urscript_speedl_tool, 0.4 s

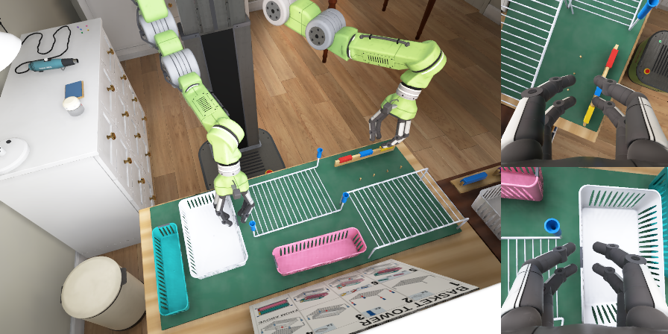R -106 785 399, 0 89 -46, -95 -14 -28, 23, tips 18 -20 147, 18 20 147, -18 20 147, -18 -19 146. L 356 735 623, -26 92 -28, -59 7 80, 25, tips 19 20 147, 18 -20 146, -18 -20 146, -18 20 147. Base. Camera 870, -6 80 59, 100 8 0

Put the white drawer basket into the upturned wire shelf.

speedl(in_tool([-0.031, -0.009, 0.062, 0.00, 0.00, 0.00]), a=5) # right
rq_move(232) # right
set_thumb([0.000, 0.017, 0.000]) # right
set_index([0.000, -0.017, 0.000]) # right
set_middle([0.000, -0.015, 0.000]) # right
set_ring([0.000, 0.016, -0.001]) # right
speedl(in_tool([0.000, 0.000, 0.000, 0.00, 0.00, 0.00]), a=5) # left
rq_move(204) # left
set_thumb([0.000, 0.000, 0.000]) # left
set_index([0.000, 0.000, 0.000]) # left
set_middle([0.000, 0.000, 0.000]) # left
set_ring([0.000, 0.000, 0.000]) # left
set_base([0.000, 0.000, 0.000])
